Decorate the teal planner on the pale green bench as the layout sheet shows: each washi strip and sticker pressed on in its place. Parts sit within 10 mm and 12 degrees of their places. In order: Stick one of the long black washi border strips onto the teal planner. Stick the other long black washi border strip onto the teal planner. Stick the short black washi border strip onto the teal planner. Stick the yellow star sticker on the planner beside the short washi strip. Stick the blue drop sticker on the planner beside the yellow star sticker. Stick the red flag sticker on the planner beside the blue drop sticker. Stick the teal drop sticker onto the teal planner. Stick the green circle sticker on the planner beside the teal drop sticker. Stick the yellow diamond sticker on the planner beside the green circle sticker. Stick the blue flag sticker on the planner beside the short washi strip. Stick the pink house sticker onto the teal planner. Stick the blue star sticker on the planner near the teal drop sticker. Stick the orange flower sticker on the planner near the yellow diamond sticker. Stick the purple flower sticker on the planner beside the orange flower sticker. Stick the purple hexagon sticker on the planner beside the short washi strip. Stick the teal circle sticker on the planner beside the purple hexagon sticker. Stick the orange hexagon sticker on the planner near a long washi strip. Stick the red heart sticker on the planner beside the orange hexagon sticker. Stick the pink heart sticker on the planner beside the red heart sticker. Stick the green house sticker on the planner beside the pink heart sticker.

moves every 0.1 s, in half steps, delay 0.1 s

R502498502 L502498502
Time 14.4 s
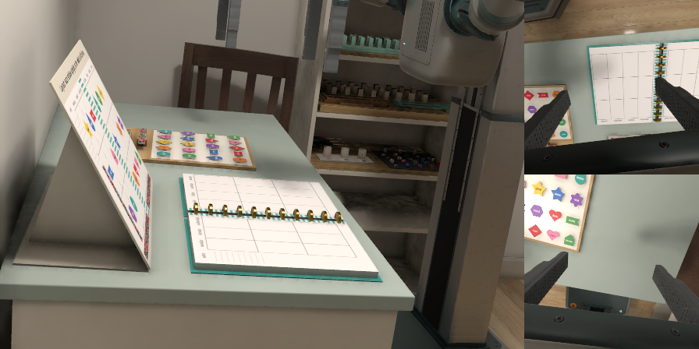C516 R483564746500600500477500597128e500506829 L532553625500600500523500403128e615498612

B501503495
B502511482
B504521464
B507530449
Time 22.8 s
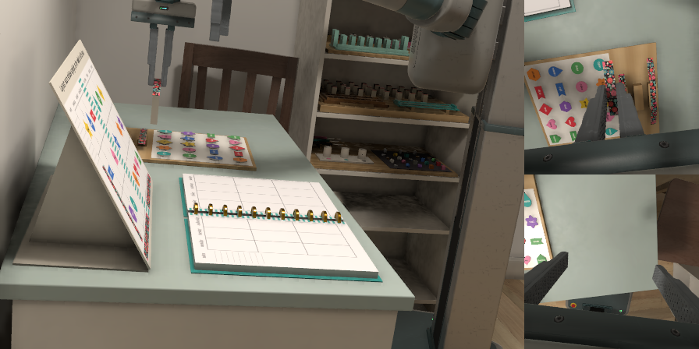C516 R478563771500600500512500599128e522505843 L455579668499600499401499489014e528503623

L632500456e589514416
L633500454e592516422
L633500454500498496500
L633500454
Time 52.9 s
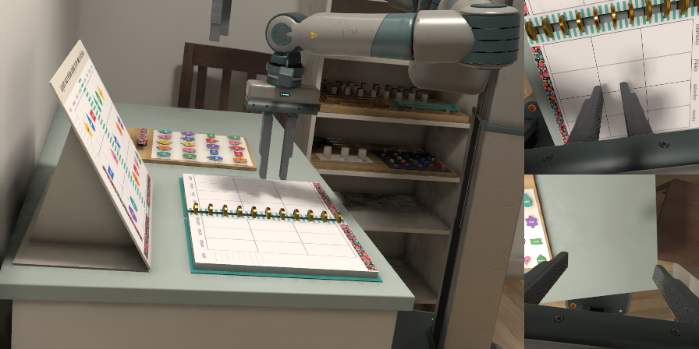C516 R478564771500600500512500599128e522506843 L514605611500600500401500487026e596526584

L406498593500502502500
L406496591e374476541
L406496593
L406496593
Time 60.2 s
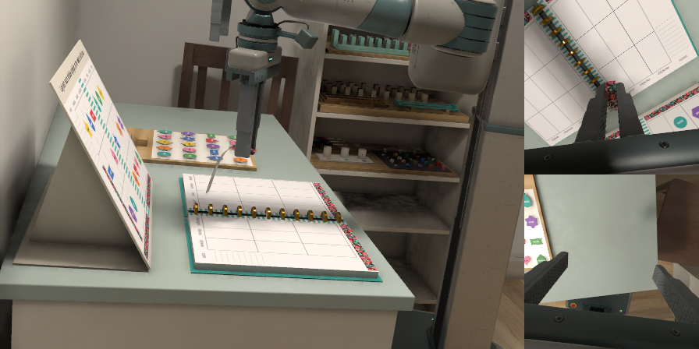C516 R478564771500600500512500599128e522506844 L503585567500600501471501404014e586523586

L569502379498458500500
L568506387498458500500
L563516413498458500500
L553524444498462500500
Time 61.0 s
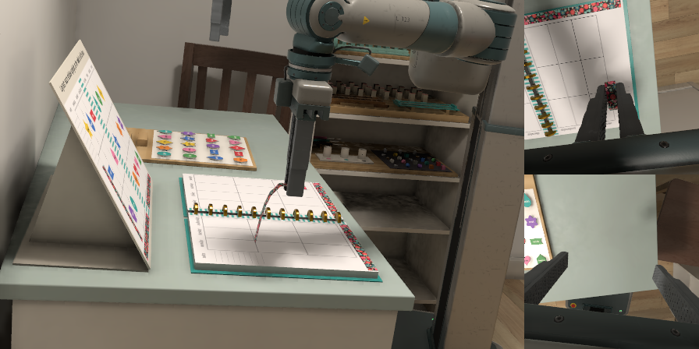C516 R478564771500600500512500599128e522506844 L521589538500600500513500401014e593525585

hold
hold
hold
L515510506
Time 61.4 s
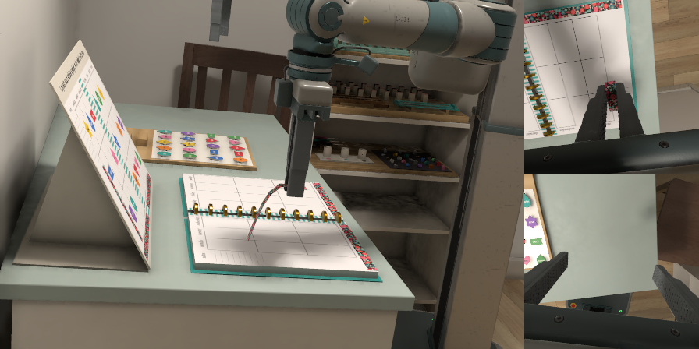C516 R478564771500600500512500599128e522506844 L521589538500600500514500401014e593525585

L531524508
L551544510
L563552512
L571558515
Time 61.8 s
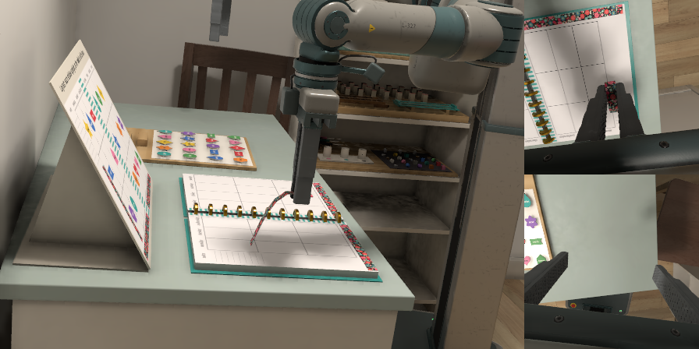C516 R478564771500600500512500599128e522506844 L525593539500600499514499401014e598526584

L575560515
L573562513
L569562512e558516503
L553558508
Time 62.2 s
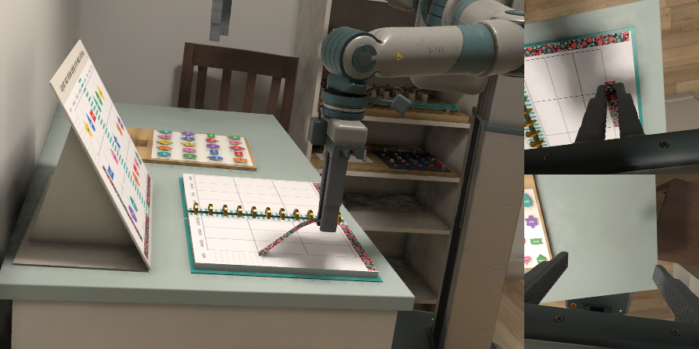C516 R478563771500600500512500599128e522506844 L537604541500600500514500401014e611528584

L537550507
L522534505
L510520503
hold
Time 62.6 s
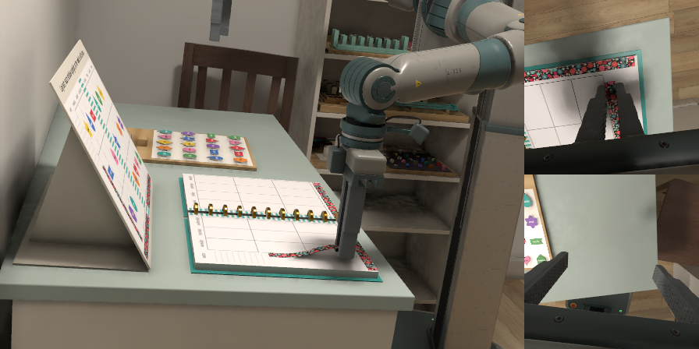C516 R478564771500600500512500599128e522506843 L544614542500600500514500401014e617530584

hold
hold
L502496502500500500510
L502496502500500500508
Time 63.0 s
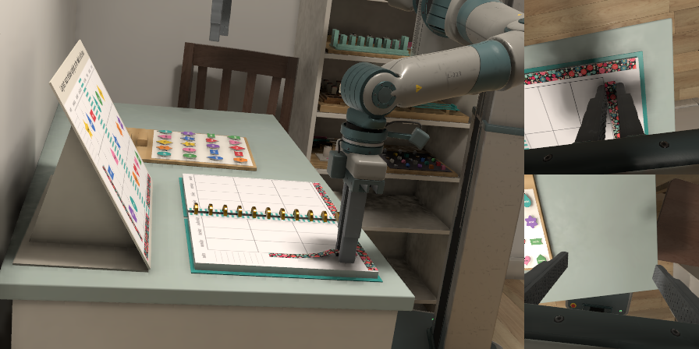C516 R478564771500600500512500599128e522506843 L544615542500600500514500401014e617530584

hold
hold
hold
L504486502
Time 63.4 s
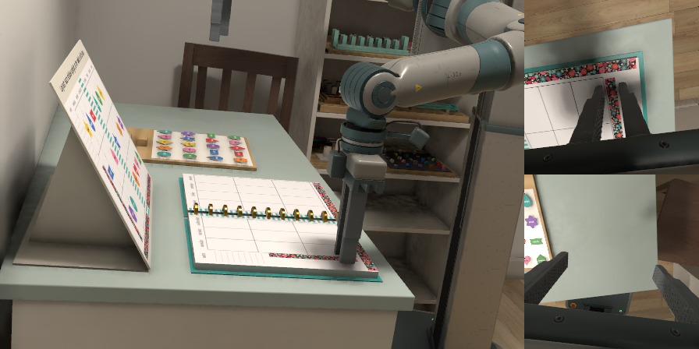C516 R478564771500600500512500599128e522506843 L544615542500600500514500401022e617530584

L504478502
L506476503
L508482503500500500484
L510490503
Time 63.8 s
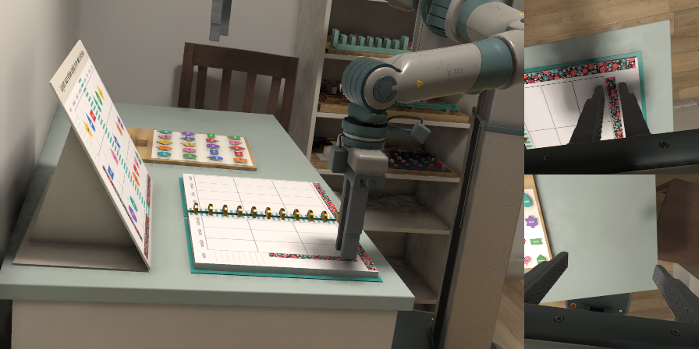C516 R478564771500600500512500599128e522506843 L545612542500600500514500401022e618530584

L510496503
L508504503
L506512501
L504520500
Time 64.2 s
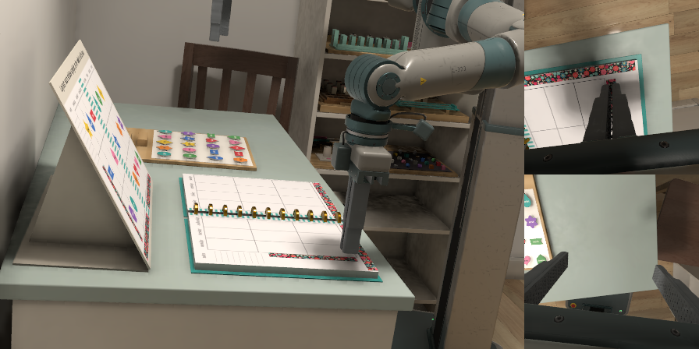C516 R478564771500600500512500599128e522506843 L546612543500600500514500401003e619530584

L502522502
L502516502
hold
L502496502
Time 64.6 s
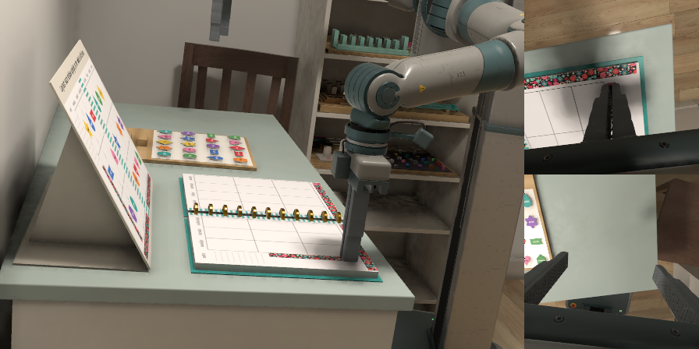C516 R478563771500600500512500599128e522506843 L546615543500600500514500401003e619530584

L496486502
L474482499
L454484496
L458500497
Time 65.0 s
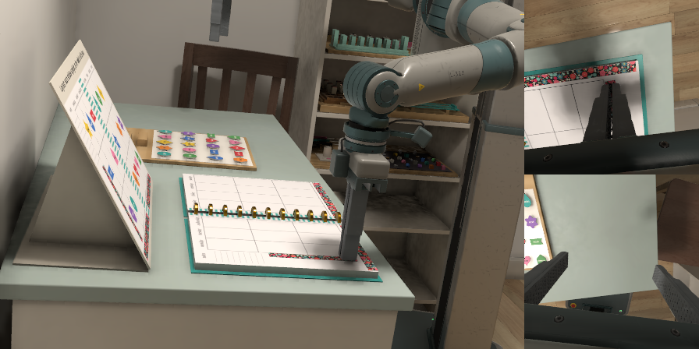C516 R478564770500600500512500599128e521506843 L545614542500600500514500401003e618529584

L476518497
L496518500
L502508500
L502496500
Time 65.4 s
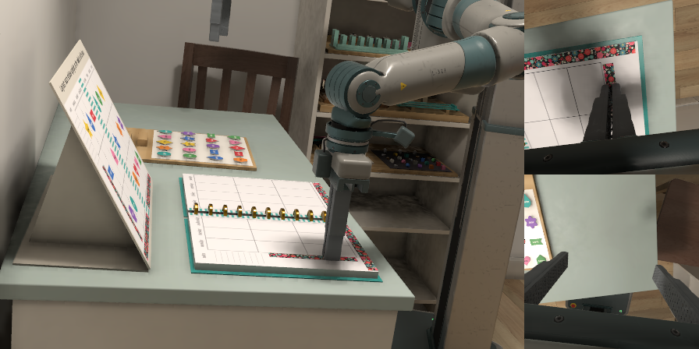C516 R478564771500600500512500599128e522506843 L539615542500600500514500401003e611529584

L498486500
L476482497
L454484496
L458500499
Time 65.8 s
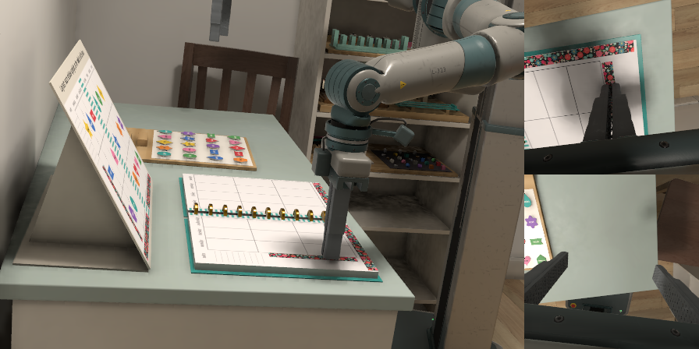C516 R478564770500600500512500599128e522506843 L538614541500600500514500401003e610528584

L476516499
L496518500
L502508500
L502496500
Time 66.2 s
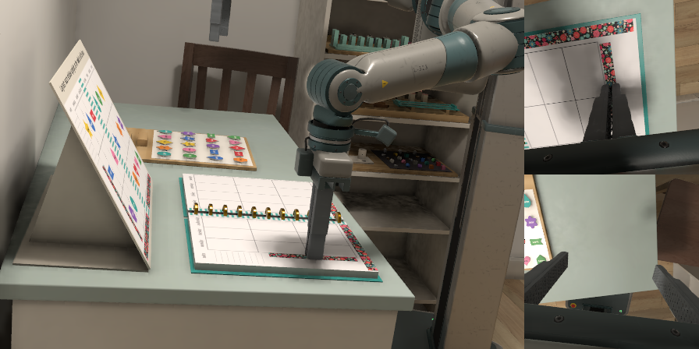C516 R478564771500600500512500599128e522506843 L532615541500600500514500401003e603527584

L498486500
L474482497
L454484494
L458500497
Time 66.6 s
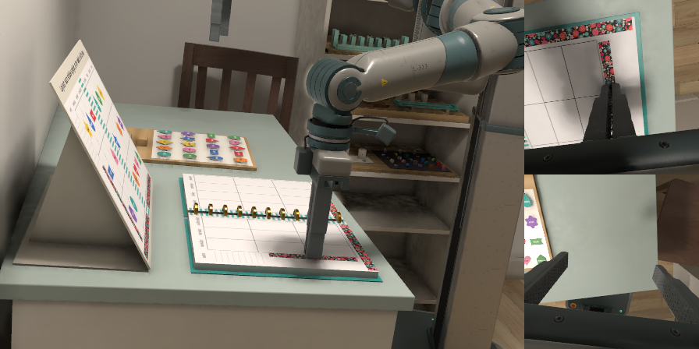C516 R478564770500600500512500599128e522506843 L531614540500600500514500401003e602527584

L476516499
L496518502
L502508502
L502496500
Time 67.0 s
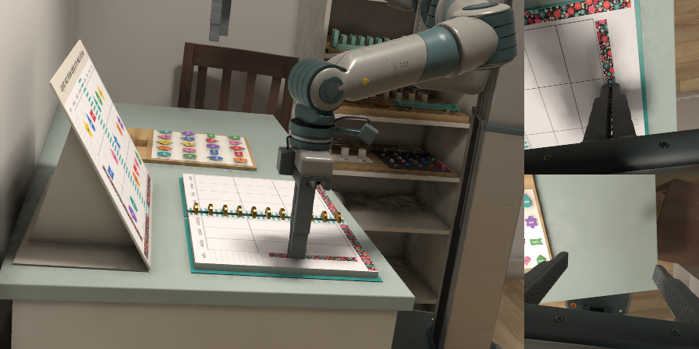C516 R478564771500600500512500599128e522506843 L525615540500600500514500401003e595527584

L498486500
L474482499
L454484496
L456500499
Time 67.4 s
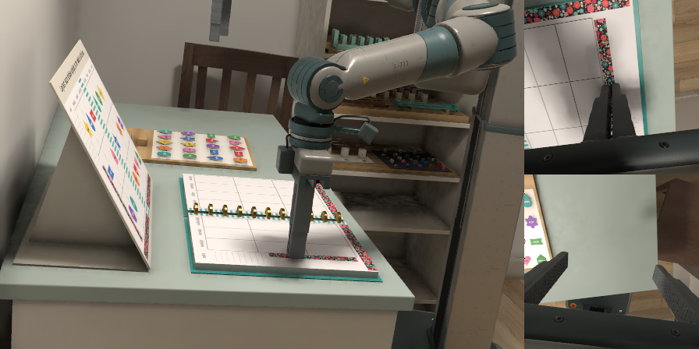C516 R478564770500600500512500599128e522506843 L524614539500600500514500401003e594527585

L478516499
L496518502
hold
L504506500
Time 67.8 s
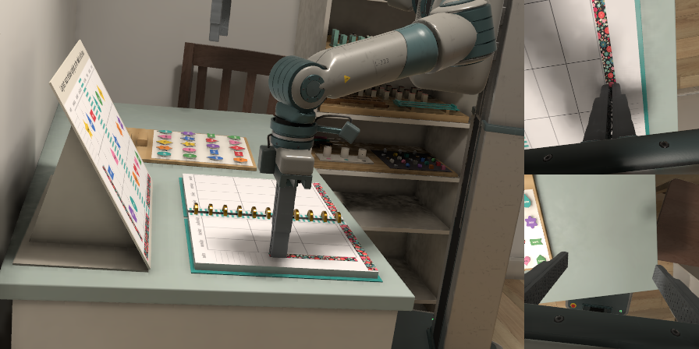C516 R478564771500600500512500599128e522506843 L518615539500600500514500401003e587526586

hold
L504506500
L504502500500502500500
L503484504500512500500
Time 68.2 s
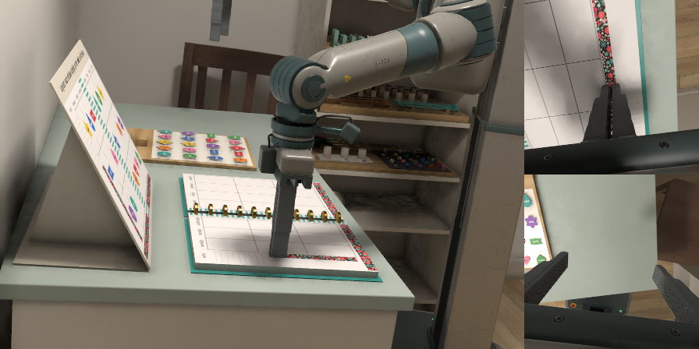C516 R478564771500600500512500599128e522506843 L518615539500600500514500401003e586526586

L500464514500524500500
L488450549500532500500
L478448586500534502500
L466464617500536502500
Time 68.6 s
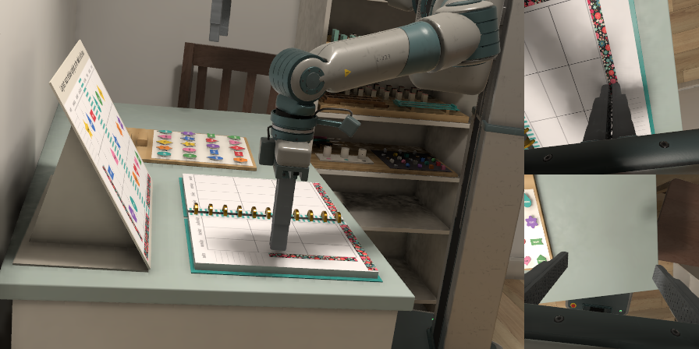C516 R478564770500600500512500599128e522506843 L518611541500600500503500400003e589526585

L463480626500536500500
L460494632500536498500
L462498632500536498537
L462498634502536500500
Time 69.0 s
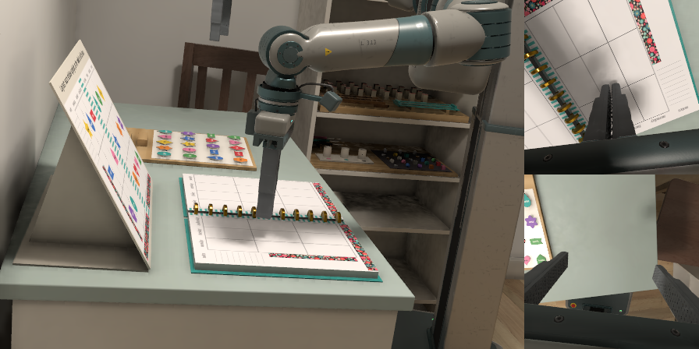C516 R478563771500600500512500599128e522506844 L511607561500600499481499402003e592525585

L462496634502536500500
L460496634502534500500
L460498634502534500500
Re500502496 L460498632502536500500e442490513
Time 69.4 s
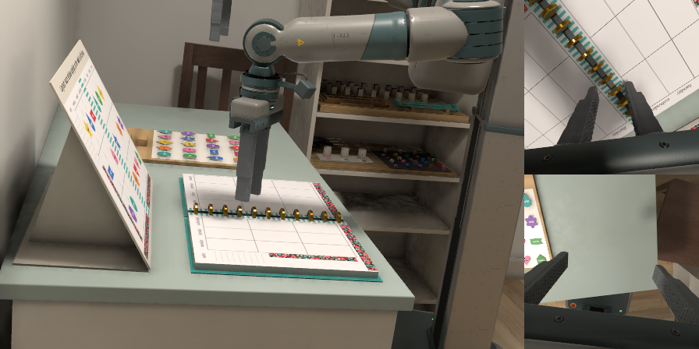C516 R478564771500600500512500599128e522506843 L504607584500600499461499408040e588525586

L460498632502536500500e434486516
L460496634502536500500e427484519
L461496636500536500500e420482527
L462498634500536500500
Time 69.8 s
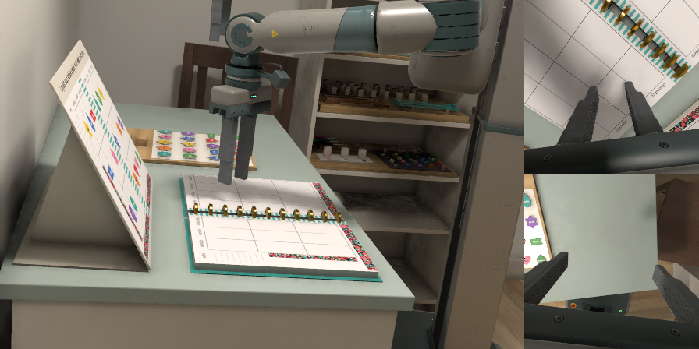C516 R478564771500600500512500599128e522505843 L497607607500600499442500418040e578523588

L460498632502536500500
L460498632502536500500
L462498632502534500500
L462496632500534500500e401486552
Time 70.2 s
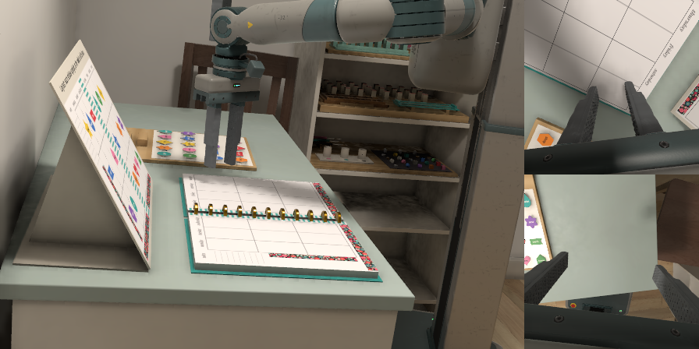C516 R478564771500600500512500599128e522505843 L489607629500600499426500432040e564521593

L462496632500536500500e400488558
L460496632502536500500e402484565
L460498632502536500500
L460498632502534500500
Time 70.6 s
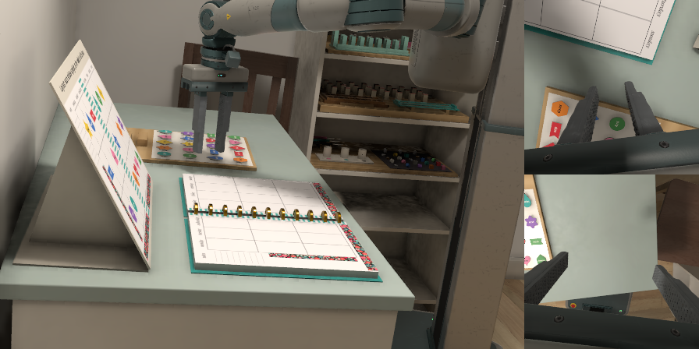C516 R478564771500600500512500599128e522505843 L482607652500600499414500450040e548519602

L460496632500534500500
L462500632500536502500
L464504629500536502500e412500592
L469516609502536502500e428506582
